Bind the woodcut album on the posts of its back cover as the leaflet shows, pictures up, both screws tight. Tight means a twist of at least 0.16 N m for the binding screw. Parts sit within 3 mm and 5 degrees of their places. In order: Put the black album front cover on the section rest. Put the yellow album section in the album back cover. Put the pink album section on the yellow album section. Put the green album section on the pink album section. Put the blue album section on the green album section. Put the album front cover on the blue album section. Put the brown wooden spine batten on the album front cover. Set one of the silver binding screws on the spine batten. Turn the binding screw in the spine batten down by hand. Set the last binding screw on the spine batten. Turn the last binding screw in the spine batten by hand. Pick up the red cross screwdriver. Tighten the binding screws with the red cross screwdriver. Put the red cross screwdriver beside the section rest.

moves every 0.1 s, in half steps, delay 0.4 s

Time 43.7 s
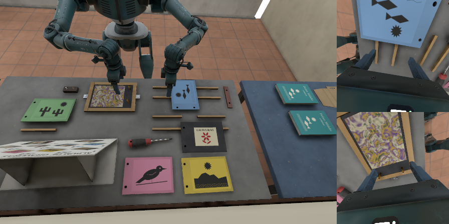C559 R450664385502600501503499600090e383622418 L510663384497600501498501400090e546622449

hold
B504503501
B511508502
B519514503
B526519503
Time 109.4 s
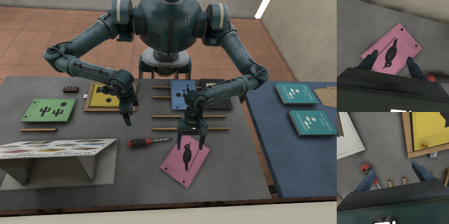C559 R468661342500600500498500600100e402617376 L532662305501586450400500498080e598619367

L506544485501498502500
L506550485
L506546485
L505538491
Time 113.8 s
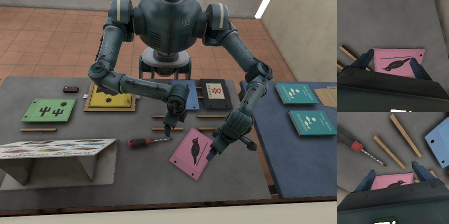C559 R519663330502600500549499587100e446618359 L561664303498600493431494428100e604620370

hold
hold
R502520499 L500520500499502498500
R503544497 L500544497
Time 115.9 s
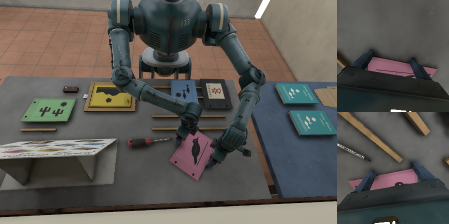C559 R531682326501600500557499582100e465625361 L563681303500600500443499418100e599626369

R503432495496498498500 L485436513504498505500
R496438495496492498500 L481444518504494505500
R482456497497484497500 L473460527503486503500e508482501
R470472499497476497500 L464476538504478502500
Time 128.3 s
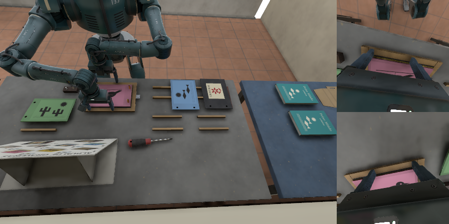C559 R429674356501600502400501497100e357623375 L427674402501600498600499503100e501623411

R460488499500574503500e467490507 L580488468503576500500
R461498509501586502500 L587498454504586499500
R466498518500590500500 L584498444502588499500
R470500527500590500500 L576498435502590499500
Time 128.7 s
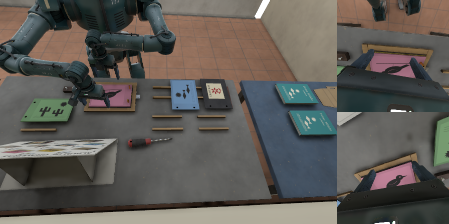C559 R427665355502600502401502514100e355619374 L432665401501600498599498485100e505617412

R480500535501588502500 L570498427502590499500
R490500542501588502500 L560500419502590499500
R501500546501590502500 L549500415502590499500
R512500549501590502500e506502498 L535498414500592500500
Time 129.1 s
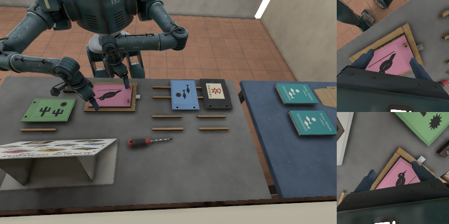C559 R418664358502600501429501570100e347618376 L450664390500600499571499430100e519615418

R524500551500590500500e521500493 L523498414500592500500
R537500548500590500500 L510500414500590500500
R547500544500590500500 L500500415500590500500
R555498538500586500500 L489500424498588501500
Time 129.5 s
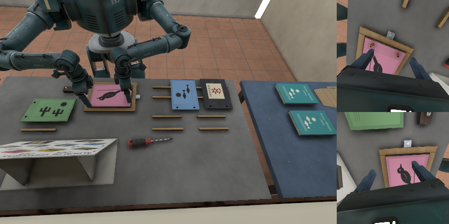C559 R417664367502600500487500599100e343620378 L461664373500600501512501401100e521614419

R558498533499580498500 L483498436498580501500
R548500520499562498500 L483498454497560500500
R533500512502540499500 L484500471499540498500
R517500504502520499500 L489500486499522498500
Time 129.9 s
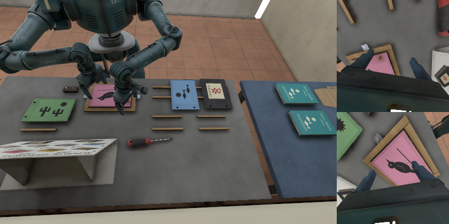C559 R426664377501600499551500586100e350621376 L463664354500600502448501415100e511612414

hold
hold
hold
B500500499
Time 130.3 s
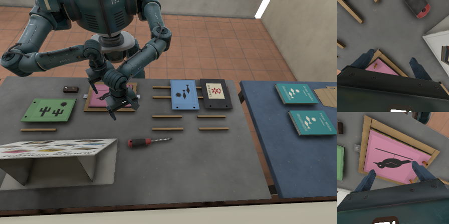C559 R435663381501600499580500560100e361623374 L460664346499600502420500440100e500612410

B501498493
B503495481
B505491467
B507487454
B508484443
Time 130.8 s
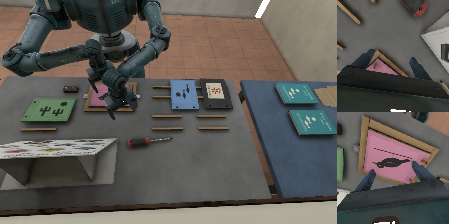C559 R435663381502600499581499558100e361623374 L459663346500600501418500443100e499611410

B509482434
L500500500 B509480429
B509479426
B509479426
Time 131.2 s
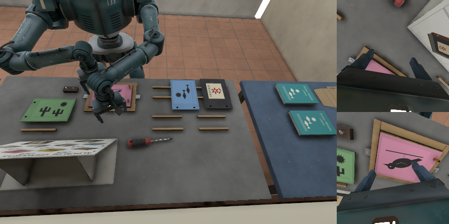C559 R423663377501600499586500551100e349623377 L445663340500600501413500450100e489612400

R501500502 B510480428
B509482433
B508484441
B506487452
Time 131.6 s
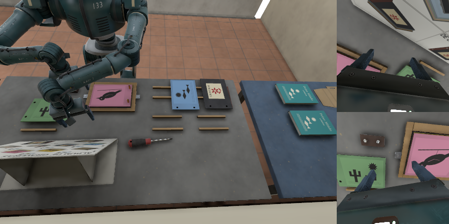C559 R395663373501600499595499532100e322623388 L408664332500600501405501470100e464612382

B505490464
B503494477
B501498490
hold
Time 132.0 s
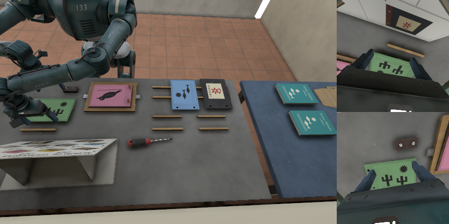C559 R368663374501600498599499512100e300623404 L372664332501600501401501489100e437612369

hold
hold
hold
hold
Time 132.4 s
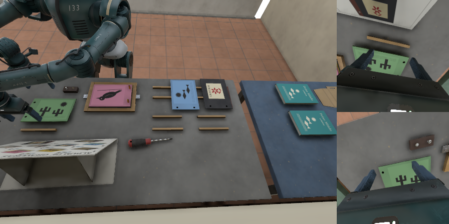C559 R357663377501600498600499504100e292623411 L358664334501600501400501497100e426611366

hold
R499520498493500501500 L497508500493500501500
R497542497484500500500 L496520501487498500500
R496560498482500500500 L494536502484498500500
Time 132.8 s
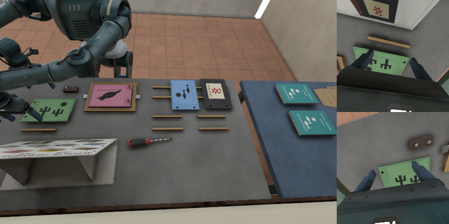C559 R358663377501600498600499504100e292623411 L359664334500600501400500497100e427611366

R497568497484500500500 L494546502487498500500
R499562498490500500500 L496548501493500501500
R500546497 L498542501
R501524494 L501528507
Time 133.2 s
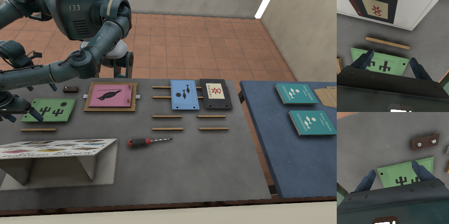C559 R357669376500600491600500504100e291625413 L358666334500600495400500496100e428612366

R501510489 L499514511
R500506484 L499506511
R499504483 L500504510500500500500
R500504484
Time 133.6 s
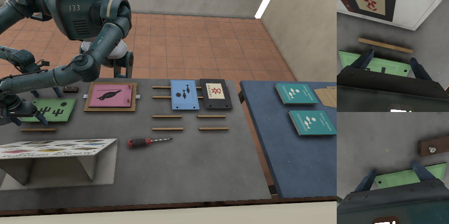C559 R357681376500599485600501504100e290632416 L358676335500600490400499496100e429617366

L498504510
L496504511
hold
hold
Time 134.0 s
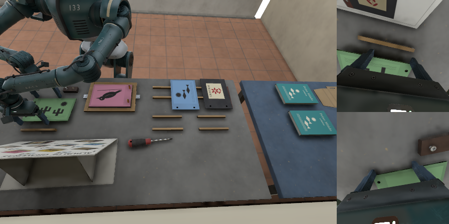C559 R357681375501599487600500505100e290632416 L358677336500599488400499495100e430618366

R498500488 L496500511
R498496488 L496496511
R498484488498502501500 L496486511506502501500
R498466488501502502500 L496476511508502501500
R498446488504502502500 L497464513513500500500
R500432490508502501500 L497456513517500499500
R495430491508498501500 L499454514518498500500
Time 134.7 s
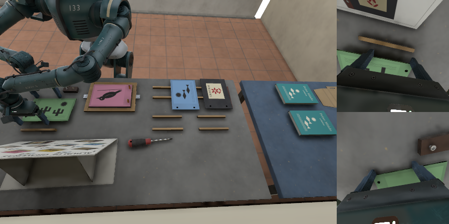C559 R357681375501599487600500505100e290632416 L358676336500599488400499495100e430618366

R494438492506494501500e503462487 L500460516517494502500
R488456495503486500500 L504472520513484500500
R482470497500478500500 L509484524508476501500e511488494
R477482498497472500500 L512490527506472501500
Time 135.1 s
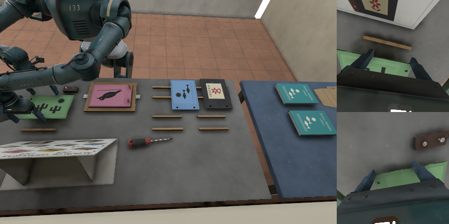C559 R357672375500600494600500505100e292628413 L358669336500600494400499495100e429615366

R476488499497470500500 L513494528506468501500
R477492498497468500500 L513496531506466501500
R477492498497468500500 L510496531504468502500
R479492497496468498500 L510494531504468502500
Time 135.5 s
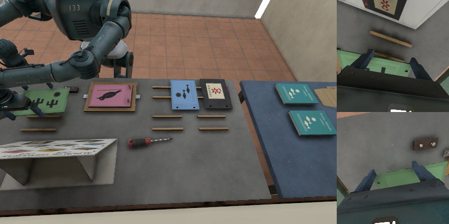C559 R355663376500600499599500517100e291622412 L360663337500600500401500484100e430612365

R481492495497466497500 L510494534504466502500
R483492496499466498500 L510494534501466502500
R485490494499468498500 L507494533501466502500
R485490494497466497500 L507494533503466503500
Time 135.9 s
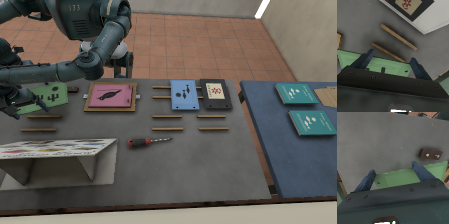C559 R349662377500600500592500540100e287621416 L364662341500600500408500461100e436612364

R486492493497466497500 L505496535504466505500
R486492493497466497500 L504496536503466503500e517500499
R489492493497466497500 L504494536503464503500e512498498
R491494492497466497500 L502492537503464503500e512496498
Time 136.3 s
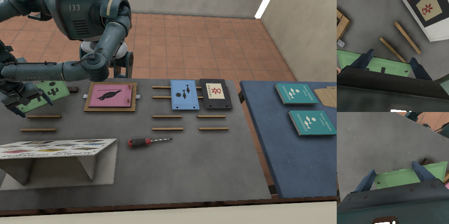C559 R344661377499600500580500561100e284620419 L368661346501600499420500439100e441612363

R492494491500466497500 L501494536503464503500
R494490489500466497500 L500492534503464503500
R495492491499468496500 L497492534503466503500
R502494496499478496500 L495496525503478503500
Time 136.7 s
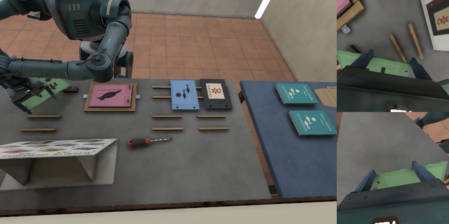C559 R340660377499600500562501578101e282619421 L371660352500600499438500422101e445612362

hold
L493498504501496504500
hold
hold
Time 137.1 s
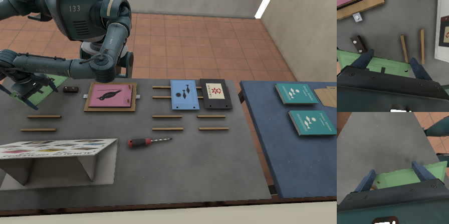C559 R336659375499600500542500591101e281619422 L373659358501600500458500409101e447612362

R506496495499484496500e498494501 L491496515501484504500
R501494492499470496500e500490500 L493494529500470503500
R500494490500464497500 L494492536500464503500
R502494490500464497500 L492494538501464504500
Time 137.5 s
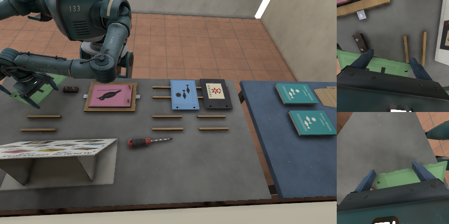C559 R336659375499600500539500592101e281619422 L373659360501600500461500408100e448613362

R505494491501464494500 L491494536499464506500
R507492489501464494500 L490492535499464506500
R508494491502466496500 L487492534499464506500
R509494492502466496500 L487492534499464506500
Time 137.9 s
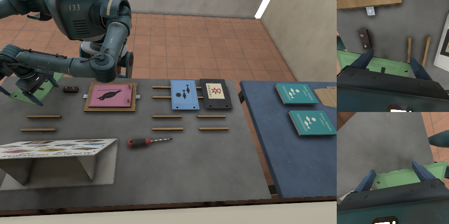C559 R334658373499600500524500597101e280617423 L374658364501600500476500403101e448612362

R512494493502464496500 L484492534498464504500
R512492493502464496500 L484492534498464504500
R513494494502464496500 L481492534499464506500
R516494494503464495500 L480494532499464506500
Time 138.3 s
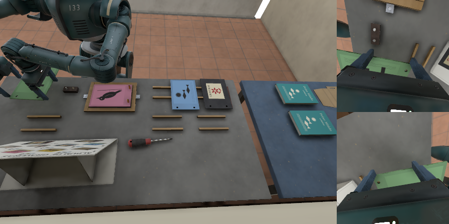C559 R333657371499600500499500600101e281617422 L374658372501600500501500400100e448613362

R519494495503464495500 L479494531498464504500
R519494495503466495500 L477492529498464504500
R520494496503466495500 L476492528497464505500
R522494498503466495500 L475492526497464505500
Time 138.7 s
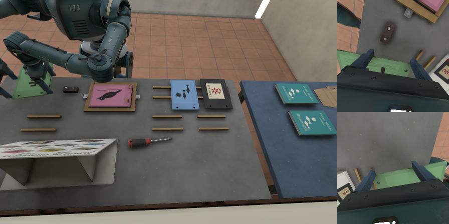C559 R333656369499600500474500597101e282616421 L373657380501600500526499403100e445613362

R523494499503466495500 L473492524497464505500
R524496501505466496500 L473492524497464505500
R525496502505466496500 L472492523497464505500e471488506
R527496504505466496500e508494491 L471492521497466505500
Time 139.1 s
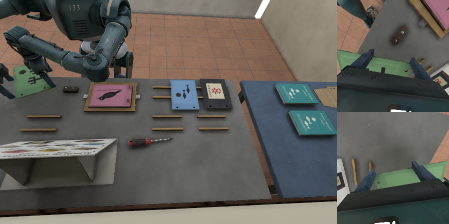C559 R334655366499600500451500587101e283616419 L370656387501600500549499413100e440613363

R525496505503468495500e510492490 L471494519497468505500
R525496505505470496500 L471494516495470504500
R524496507505476496500 L475494508495476504500
R519496508505486496500 L480494501498484504500
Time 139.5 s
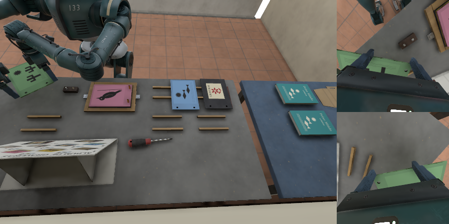C559 R336654365499600500431500572101e285616417 L367655394501600500569499428100e434612364

R515498509505494496500 L486496496
hold
hold
L492496491495500504500 B500500501
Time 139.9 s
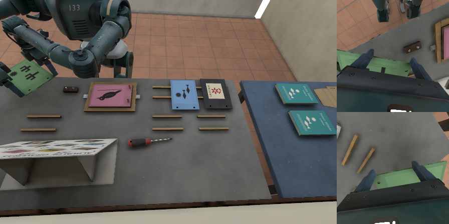C559 R339654364500600500417500556101e287614415 L363654399501600499583499444100e429611365

B499503507
B497509519
B495515533
B494520545
B492524556
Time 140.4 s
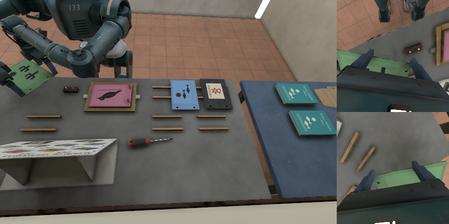C559 R340653364499600500415499553101e287614414 L362654400501600500585499447100e428611366

B490528564
B489531571
B488533575
B488533576
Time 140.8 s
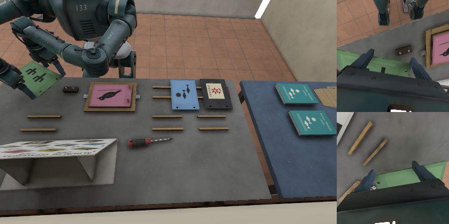C559 R355654360500600500411500545101e298614405 L374654397501600500589499455100e443611369

B489532574
B489530570
B490528564
B492524555
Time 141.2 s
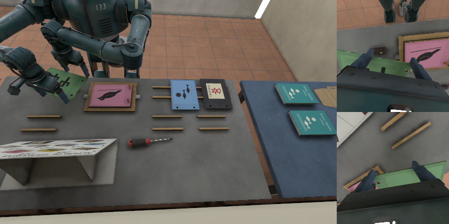C559 R392654354499600500403499525101e327614387 L403654395501600500597499474100e476611381

B494519544
L496498485 B495513532
B497508518
hold
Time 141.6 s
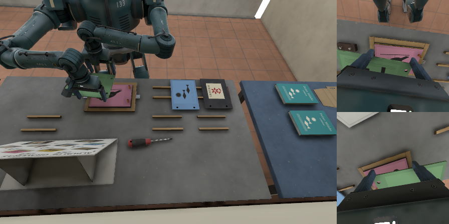C559 R430654356499600500400499505101e359614375 L432654399501600500600499495100e506611401

hold
hold
hold
hold
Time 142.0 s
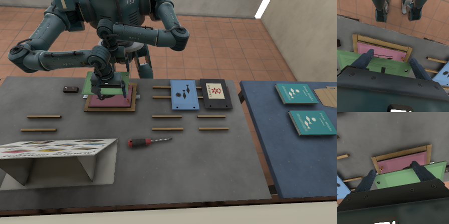C559 R448653361499600500400499494101e375614371 L445654403501600500600499505100e519611413

hold
hold
R505510512 L500506487
R505520512 L501518486
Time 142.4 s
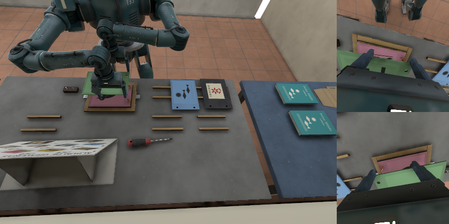C559 R447653360499600500400499494101e375614371 L445654403501600500600499505100e519611412

R505538509 L502534483496502501500
R504550507506504498500 L503546482
R504554507 L503550482496502501500
R504548507 L503546482494502502500
